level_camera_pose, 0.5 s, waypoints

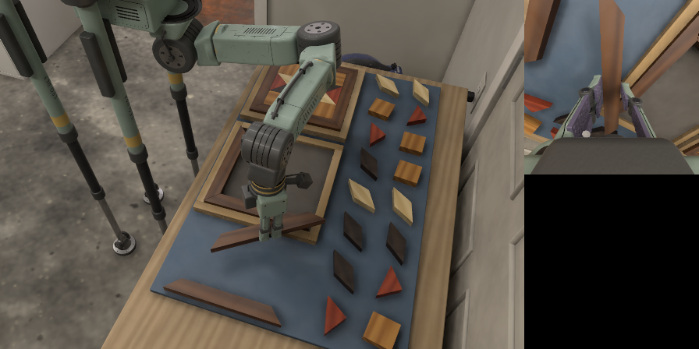R 8 790 476, 0 100 0, -28 0 96, 29. Base. Camera 878, 0 79 61, 100 0 0
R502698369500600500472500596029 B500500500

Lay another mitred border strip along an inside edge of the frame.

R526698398500600500412500548025
